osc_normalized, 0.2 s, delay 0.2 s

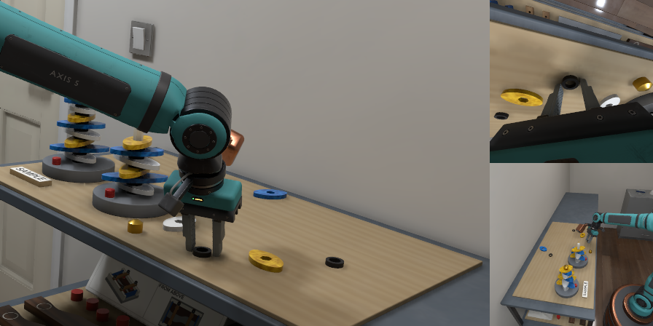R 617 -173 24, 26 23 -94, -67 74 0, 34. Base. Camera 61 -1079 417, 55 80 -23, 84 -54 11

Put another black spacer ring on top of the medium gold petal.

[-0.001, 0.017, 0.091, 0.000, 0.000, 0.000, 0.68, 0.000, 0.000, 0.000]
